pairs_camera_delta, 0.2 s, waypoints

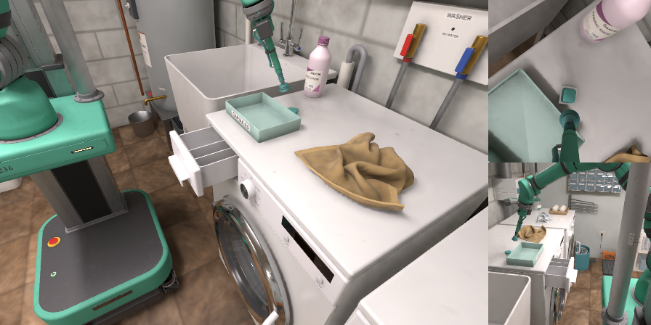R 117 -211 726, 39 67 63, 92 -28 -26, 40. Camera 1237, 1 -78 -63

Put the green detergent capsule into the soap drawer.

position x=+13 y=+11 z=+22 rotation rx=-0.7 ry=-3.1 rz=+3.8
